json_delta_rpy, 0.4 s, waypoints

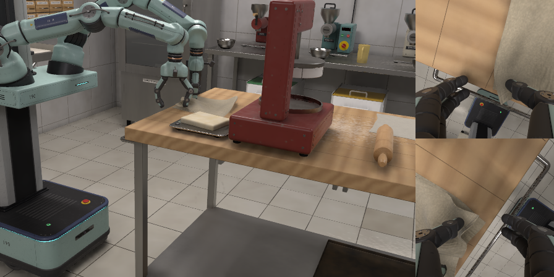R 718 77 903, -2 -1 -100, -88 -48 3, 78, tips 0 -54 175, 15 44 178, -15 47 178. L 719 285 905, -2 5 -100, 45 -89 -6, 76, tips 0 54 175, 15 -44 178, -15 -44 178. Camera 1608 -1516 1384, -39 86 -33, 90 43 5

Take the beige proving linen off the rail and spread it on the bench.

{"right": {"position": {"x": -5.0, "y": -2.8, "z": -1.4}, "rotation": {"roll": -0.8, "pitch": 1.4, "yaw": -0.1}, "grip": 0.50, "thumb": {"thumb_x": 0.0, "thumb_y": 1.6, "thumb_z": 1.3}, "index": {"index_x": 0.0, "index_y": 1.1, "index_z": -0.1}, "middle": {"middle_x": 0.0, "middle_y": -2.5, "middle_z": 0.4}}, "left": {"position": {"x": -1.8, "y": 4.0, "z": -2.5}, "rotation": {"roll": 1.7, "pitch": 0.8, "yaw": -0.1}, "grip": 0.51, "thumb": {"thumb_x": 0.0, "thumb_y": 0.3, "thumb_z": 1.9}, "index": {"index_x": 0.0, "index_y": -0.7, "index_z": -0.2}, "middle": {"middle_x": 0.0, "middle_y": -0.6, "middle_z": -0.2}}}
